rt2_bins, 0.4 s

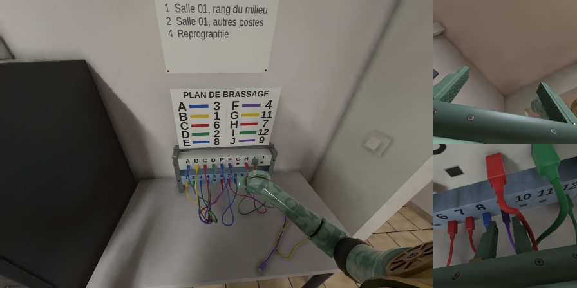R 527 -377 936, 67 -25 -70, -36 -93 -1, 24. L 220 349 1301, 0 -14 99, -90 -44 -6, 110. Base. Head -25 32. Camera 125 -38 1467, 77 -36 -53, -42 -91 0

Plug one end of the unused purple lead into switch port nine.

0 92 134 198 128 128 128 200 128 128 128 128 128 128 0 128 128 128 128 128
